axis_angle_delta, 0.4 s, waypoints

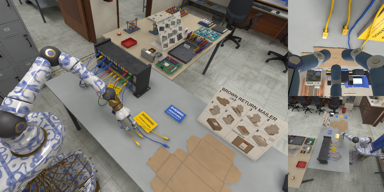R 499 -280 104, 9 -65 -76, 91 -26 33, 22, tips 0 -19 146, 16 10 147, -16 10 146. Base. Camera 166 -582 944, 52 38 -77, 67 -74 8

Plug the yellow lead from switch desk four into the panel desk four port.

position: -1.4 -5.8 -4.0; rotation: 0.04 -0.01 -1.00 10.3; gripper: 2.2; index: 0.0 0.0 -0.1; middle: 0.1 0.0 0.0
base: 0.0 0.0 0.0
